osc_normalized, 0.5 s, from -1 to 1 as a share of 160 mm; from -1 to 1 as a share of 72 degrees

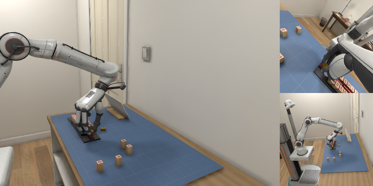R 528 21 62, 1 -2 -100, -92 -39 0, 17, tips 20 46 175, 34 84 177, 9 86 178, -14 61 79, -31 59 73. Base. Camera 344 -891 489, 41 87 -26, 91 -42 3

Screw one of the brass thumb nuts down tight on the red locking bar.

[-0.005, -0.012, -0.003, 0.001, 0.005, -0.664, 0.96, 0.000, 0.000, 0.000, 0.000, 0.000, 0.000, 0.000, 0.000, 0.000, 0.000, 0.000, 0.000, 0.000, 0.000, 0.000, 0.000, 0.000, 0.000]
